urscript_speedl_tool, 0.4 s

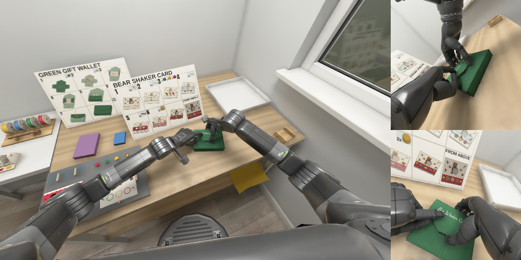R 73 592 450, -25 96 -10, -7 9 99, 74, tips 15 3 125, 21 93 126, 4 93 125, -12 92 121, -27 90 109. L -14 612 411, 23 93 29, -59 37 -72, 0, tips 33 -78 94, 29 -110 122, 5 -40 64, -10 -37 58, -22 -37 54. Base. Head -7 50. Camera 1429, 0 78 63, 100 0 0

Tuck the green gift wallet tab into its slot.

speedl(in_tool([0.000, -0.001, 0.000, 0.00, 0.00, 0.00]), a=5) # right
rq_move(97) # right
set_thumb([0.000, -0.009, 0.000]) # right
set_index([0.000, 0.004, -0.001]) # right
set_middle([0.000, 0.000, 0.000]) # right
set_ring([0.000, 0.000, 0.000]) # right
set_little([-0.001, -0.003, 0.003]) # right
speedl(in_tool([0.001, 0.002, 0.008, 0.00, 0.00, 0.00]), a=5) # left
rq_move(255) # left
set_thumb([0.000, 0.000, 0.000]) # left
set_index([0.000, 0.000, 0.000]) # left
set_middle([0.000, 0.000, 0.000]) # left
set_ring([0.000, 0.000, 0.000]) # left
set_little([0.000, 0.000, 0.000]) # left
set_base([0.000, 0.000, 0.000])
set_head([0.00, 0.00])
